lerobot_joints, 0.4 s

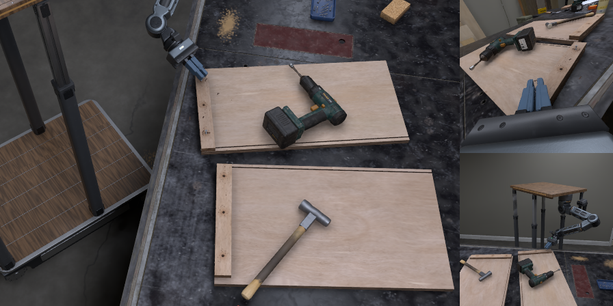R joints 2 91 131 141 22 -65 73, 488 -434 70, 17 -92 -34, -99 -17 -3, 7. Torso joints 310. Camera -333 -1556 1728, 36 41 -84, 80 -60 4
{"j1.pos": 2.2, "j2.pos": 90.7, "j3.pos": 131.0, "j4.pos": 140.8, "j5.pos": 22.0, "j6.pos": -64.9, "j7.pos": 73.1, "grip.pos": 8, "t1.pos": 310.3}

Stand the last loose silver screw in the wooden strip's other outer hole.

{"j1.pos": -1.0, "j2.pos": 84.4, "j3.pos": 134.1, "j4.pos": 138.6, "j5.pos": 36.9, "j6.pos": -66.0, "j7.pos": 72.0, "grip.pos": 5, "t1.pos": 310.5}
